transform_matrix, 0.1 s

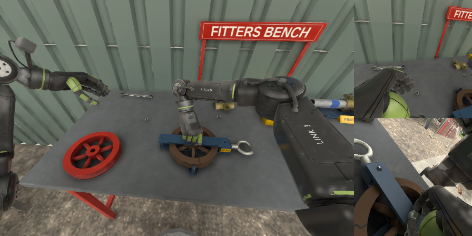R 444 -118 54, -1 1 -100, -98 -21 1, 5, tips 18 32 106, 18 61 108, 7 44 65, -10 41 57, -21 40 52. L 535 212 242, -13 -66 -74, -98 19 0, 58, tips 15 -10 124, 21 -83 125, 4 -83 125, -12 -84 122, -27 -86 109. Base. Head -7 42. Camera 107 -8 496, 74 -9 -67, -12 -99 0
right matrix: 0.205 -0.979 -0.012 0.444 -0.979 -0.205 0.008 -0.118 -0.011 0.010 -1.000 0.054; gripper: 0.005; thumb: 0.018 0.032 0.106; index: 0.018 0.061 0.108; middle: 0.007 0.044 0.065; ring: -0.010 0.041 0.057; little: -0.021 0.040 0.052
left matrix: -0.146 -0.981 -0.127 0.535 -0.722 0.193 -0.665 0.212 0.677 -0.005 -0.736 0.242; gripper: 0.058; thumb: 0.015 -0.010 0.124; index: 0.021 -0.083 0.125; middle: 0.004 -0.083 0.125; ring: -0.012 -0.084 0.122; little: -0.027 -0.086 0.109
base: 0.000 0.000 0.000
head: -0.123 0.730

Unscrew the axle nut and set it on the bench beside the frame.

right matrix: 0.627 -0.779 -0.015 0.443 -0.779 -0.627 0.002 -0.120 -0.011 0.010 -1.000 0.054; gripper: 0.000; thumb: 0.019 0.042 0.102; index: 0.020 0.051 0.102; middle: 0.007 0.044 0.064; ring: -0.010 0.042 0.057; little: -0.021 0.041 0.052
left matrix: -0.145 -0.981 -0.128 0.535 -0.722 0.193 -0.664 0.212 0.676 -0.004 -0.736 0.242; index: 0.021 -0.083 0.126
